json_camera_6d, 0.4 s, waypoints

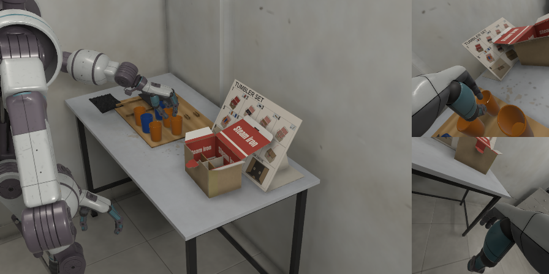R -374 320 1877, 1 85 52, 100 1 -3, 97, tips 22 -1 153, 30 117 154, 6 117 154. L -156 -100 2280, 29 82 50, -96 27 10, 5, tips 21 -40 153, 24 -76 154, 8 -54 93. Base. Camera 1926, -1 -86 -52
{"right": {"position": [-0.374, 0.320, 1.877], "rotation": [0.030, -0.524, 0.851, 0.999, 0.006, -0.031], "gripper": 0.097, "thumb": [0.022, -0.001, 0.153], "index": [0.030, 0.117, 0.154], "middle": [0.006, 0.117, 0.154]}, "left": {"position": [-0.156, -0.100, 2.280], "rotation": [0.056, 0.507, -0.860, -0.957, 0.274, 0.100], "gripper": 0.005, "thumb": [0.021, -0.040, 0.153], "index": [0.024, -0.076, 0.154], "middle": [0.008, -0.054, 0.093]}, "base": [0.000, 0.000, 0.000]}

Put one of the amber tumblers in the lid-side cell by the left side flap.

{"right": {"position": [-0.374, 0.320, 1.877], "rotation": [0.030, -0.524, 0.851, 0.999, 0.005, -0.032], "gripper": 0.098, "thumb": [0.022, -0.001, 0.153], "index": [0.030, 0.116, 0.155], "middle": [0.006, 0.117, 0.154]}, "left": {"position": [-0.157, -0.083, 2.290], "rotation": [0.056, 0.508, -0.859, -0.956, 0.274, 0.100], "gripper": 0.005, "thumb": [0.021, -0.040, 0.153], "index": [0.024, -0.076, 0.154], "middle": [0.008, -0.054, 0.093]}, "base": [0.000, 0.000, 0.000]}
